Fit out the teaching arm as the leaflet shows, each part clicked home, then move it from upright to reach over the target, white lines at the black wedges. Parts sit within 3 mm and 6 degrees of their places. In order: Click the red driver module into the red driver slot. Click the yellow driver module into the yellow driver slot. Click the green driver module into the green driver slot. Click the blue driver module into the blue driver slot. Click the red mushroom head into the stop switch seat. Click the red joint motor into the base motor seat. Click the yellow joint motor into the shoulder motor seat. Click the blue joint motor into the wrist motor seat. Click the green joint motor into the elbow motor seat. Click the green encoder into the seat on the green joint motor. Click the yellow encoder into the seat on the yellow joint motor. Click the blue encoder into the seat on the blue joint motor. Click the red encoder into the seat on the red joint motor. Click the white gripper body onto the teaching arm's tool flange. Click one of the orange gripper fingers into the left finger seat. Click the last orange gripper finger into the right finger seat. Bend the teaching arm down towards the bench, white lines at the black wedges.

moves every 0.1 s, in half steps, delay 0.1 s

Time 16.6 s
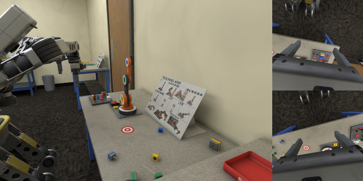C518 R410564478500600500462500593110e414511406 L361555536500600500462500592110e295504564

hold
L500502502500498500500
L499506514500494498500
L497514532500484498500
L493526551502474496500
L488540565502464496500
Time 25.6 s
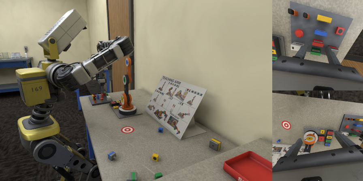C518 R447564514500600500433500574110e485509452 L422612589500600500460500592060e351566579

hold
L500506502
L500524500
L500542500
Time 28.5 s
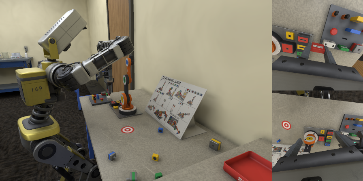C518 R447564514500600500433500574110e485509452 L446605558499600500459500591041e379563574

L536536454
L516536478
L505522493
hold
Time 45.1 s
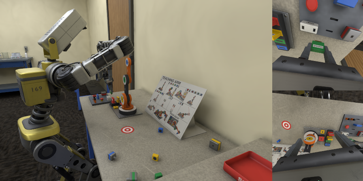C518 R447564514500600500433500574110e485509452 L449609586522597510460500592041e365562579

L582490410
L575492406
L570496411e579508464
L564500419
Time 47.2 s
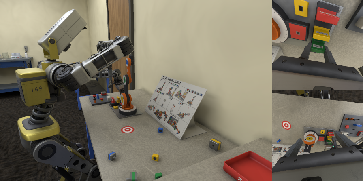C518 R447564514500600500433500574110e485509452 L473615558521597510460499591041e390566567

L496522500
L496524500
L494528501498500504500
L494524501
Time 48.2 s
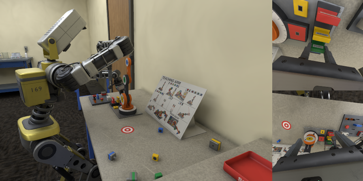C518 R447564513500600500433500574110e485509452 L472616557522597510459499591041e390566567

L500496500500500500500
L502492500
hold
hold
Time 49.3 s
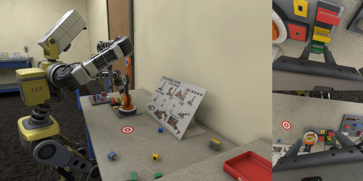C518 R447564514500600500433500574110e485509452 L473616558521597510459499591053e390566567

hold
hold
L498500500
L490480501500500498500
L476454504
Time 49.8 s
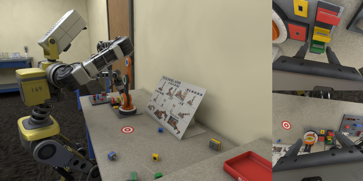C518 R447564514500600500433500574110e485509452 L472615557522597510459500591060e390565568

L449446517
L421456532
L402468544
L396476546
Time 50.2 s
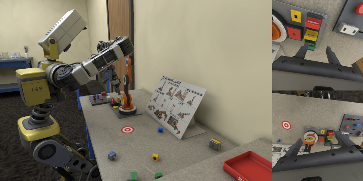C518 R447564514500600500433500574110e485509452 L457605563523597510459500591060e375562576

L392486547
L392494547
L392504547
L392512549
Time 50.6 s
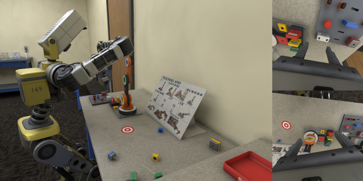C518 R447564514500600500433500574110e485509452 L434603573523597510459500591060e351559581

L394522547
L400528544
L425534538
L454538527
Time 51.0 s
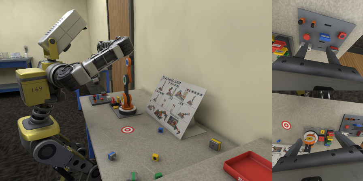C518 R447564514500600500433500574110e485509452 L414608583523597510459500591060e329557579

L477528514
L493512507
L498502502
hold
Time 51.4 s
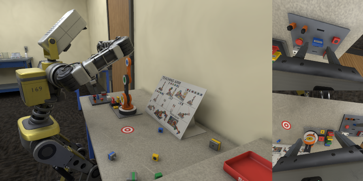C518 R447564514500600500433500574110e485509452 L411612585522597510459500591060e327557578

hold
L504518502
L511540505
L511546507
L509538505
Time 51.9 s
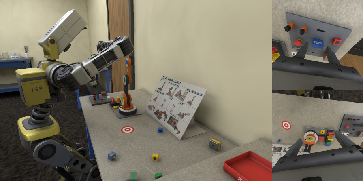C518 R447564514500600500433500574110e485509452 L412617585522597510459500591060e328560578

L506522501
hold
hold
L500500500
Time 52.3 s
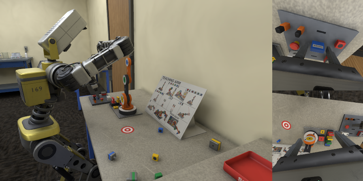C518 R447564514500600500433500574110e485509452 L413621586522597510459500591060e329561578

L500500500500500500460
L500500500500500500460
L500500500500500500460
L500500500500502500490
L500500500500502500490
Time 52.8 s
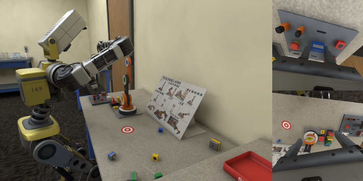C518 R447564514500600500433500574110e485509452 L413621586522597510459500591041e329561578

L500500500500500500490
L500498500
L500486500
L500468500
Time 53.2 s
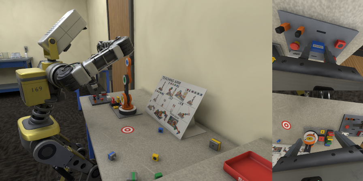C518 R447564514500600500433500574110e485509452 L413620586522597510460500592041e329560578

L506448497
L516434494
L539418486
L562408480
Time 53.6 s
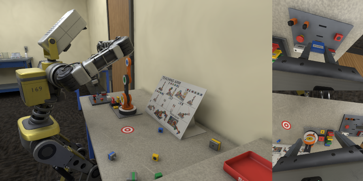C518 R447564514500600500433500574110e485509452 L417607584522597510460500592041e333558580

L586420471
L605442464
L616464458
L622478458
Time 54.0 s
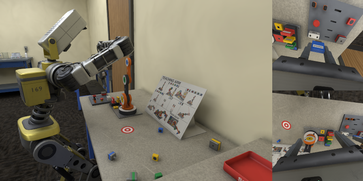C518 R447564514500600500433500574110e485509452 L438593577522597509460500592041e357556582

L624488458
L622496458
L620512458
L617530460
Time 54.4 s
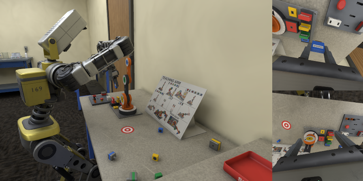C518 R447564514500600500433500574110e485509452 L465592568521597509460500592041e384555574

L599558466
L574580477
L545582486
L522568494
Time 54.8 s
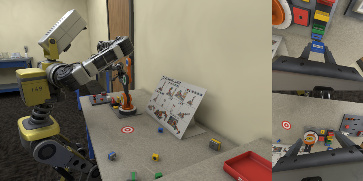C518 R447564514500600500433500574110e485509452 L481606562521597510460500592041e398559563

L506542499
hold
hold
hold
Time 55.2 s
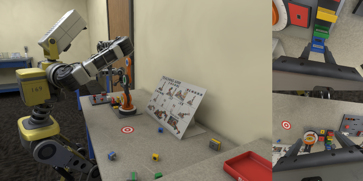C518 R447564514500600500433500574110e485509452 L482612562522597510460500592041e398561563

L500502500
L500506500498498502500
L500510500
L500512500
L500510500
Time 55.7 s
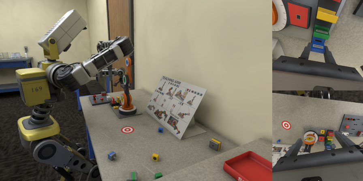C518 R447564514500600500433500574110e485509452 L482613562521597509459500591041e399562562

L500510500
L500510500
L500514500
L498516500
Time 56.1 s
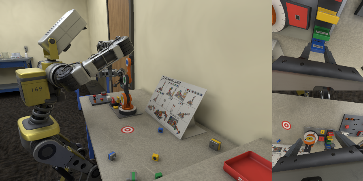C518 R447564514500600500433500574110e485509452 L482615562521597509459500591041e399562562

L498518500
L496520500500500502500
L496524500498500504500
L494528501
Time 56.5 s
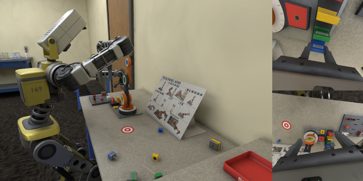C518 R447564514500600500433500574110e485509452 L482616562521597510459500591041e399563562

L494528499
L492528499498498504500
L490532499
L490534499
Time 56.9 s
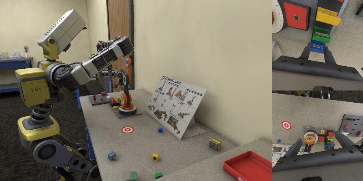C518 R447564514500600500433500574110e485509452 L482616562522597510459500591041e398563562

hold
L490534499497500508500
hold
hold
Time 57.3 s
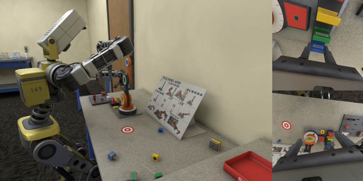C518 R447564513500600500433500574110e485509452 L482616562522597510459500591041e399563561

L496514500498500502500
L502496500500500500500
L502492500
L502492500500500498500
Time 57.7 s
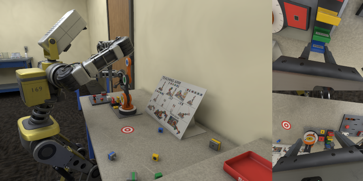C518 R447564514500600500433500574110e485509452 L482616562521597510459500591041e399563562

hold
hold
L500500500500500500500
hold
hold
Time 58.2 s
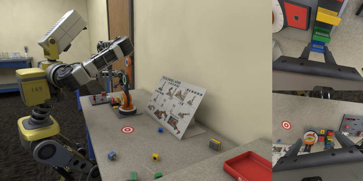C518 R447564514500600500433500574110e485509452 L482616562521597509459500591041e398563562

hold
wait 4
L500500500500500500519
hold
hold
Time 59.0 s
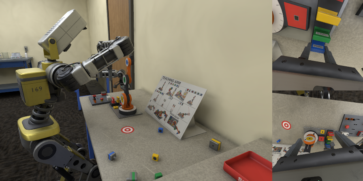C518 R447564514500600500433500574110e485509452 L482616562522597510459500591058e398563562

hold
hold
R503500486 L492480499
R506500461 L482448498
R512498437 L454432503
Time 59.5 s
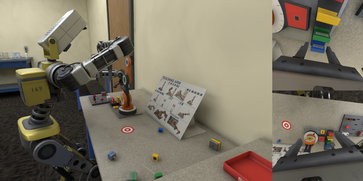C518 R447564512500600500433500574110e486509449 L481613562522597509459500591060e397561564

R514500418 L417440510500500502500
R514500416 L387462517498500504500
R513500426e515504428 L373484519
R509500451 L369500519496500504500
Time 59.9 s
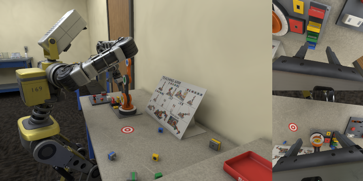C518 R450564495500600501433499574110e491510433 L462602564521597510459500591060e378558576

R504500478 L367508519497500506500
L371522519
L377536518499500506500
L405550513
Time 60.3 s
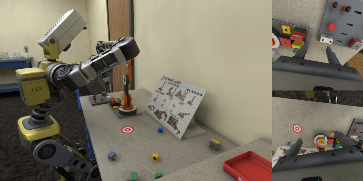C518 R451564490500600501433500574110e491511430 L435605568518598508459500591060e352559581

L443562510498500504500
L474552505
L490524503
L498504500
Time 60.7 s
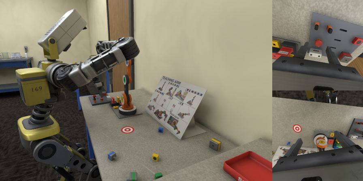C518 R451564490500600500433500574110e491511430 L424616570516598508459500591060e344562581

L500500500
hold
L502510502
L504526504500502500500
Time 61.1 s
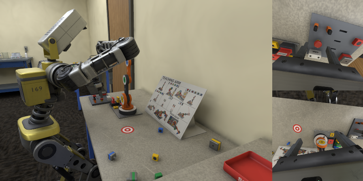C518 R451564490500600500433500574110e491511430 L424616570516598508459500591060e345562581

L507536505
L505532506
L504520502
L502508500
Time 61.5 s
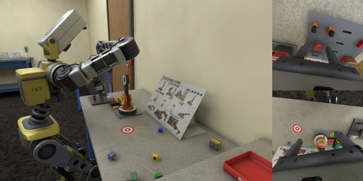C518 R451564490500600500433500574110e491511430 L425623571516598507460500592060e345564580

hold
hold
L500500500500500500460
L500500500500500500460
L500500500500500500460
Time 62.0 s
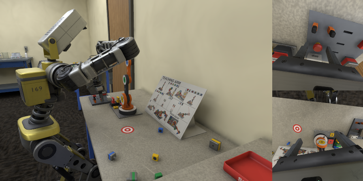C518 R451564490500600500433500574110e491511430 L425623571516598507460500592036e346565580

L500500500500500500471
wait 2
L500496500
L500482500
L504466496
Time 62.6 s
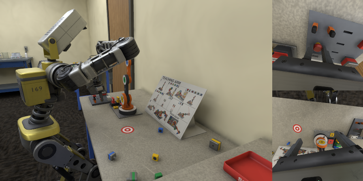C518 R451564490500600500433500574110e491511430 L425622571516598507460500592028e345564580

L512454483
L527450463
L546448437
L560448416
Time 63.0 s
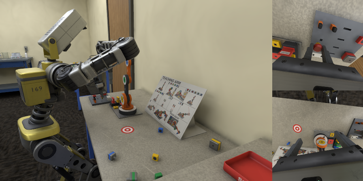C518 R451564490500600500433500574110e491511430 L429612565516598508460500592028e353562581

R500500500 L569452407
L573460404
L577476408498500500500
L580498416
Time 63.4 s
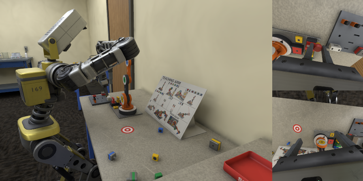C518 R451564491500600500433500574110e491511430 L444603545516598508460499592028e377561576

L575536442
L563566468
L539572488
L518556496
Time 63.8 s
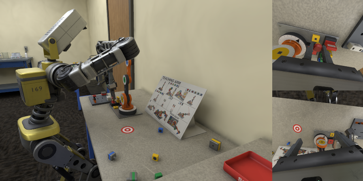C518 R451564491500600500433500574110e491511430 L459611534515599507460500592028e390565568

L504532502
hold
hold
L498500500500498500500
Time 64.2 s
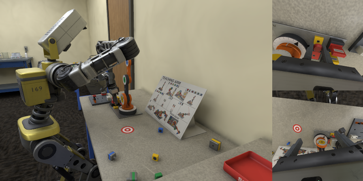C518 R451564490500600500433500574110e491511430 L460617534516598507460500592028e390567567

hold
L500500500500500500500
L500502500
L500506500
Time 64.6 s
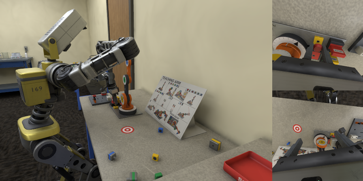C518 R451564490500600500433500574110e491511430 L460617534516598507459500591028e390567567

L498508500
L498510500
L500510500e500512496
L500510500
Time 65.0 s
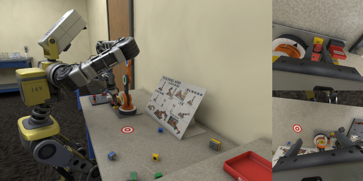C518 R451564490500600500433500574110e491511430 L460619534516598507459500591028e389569567

L500510500
L500512500
L500516500
L500518500498500502500
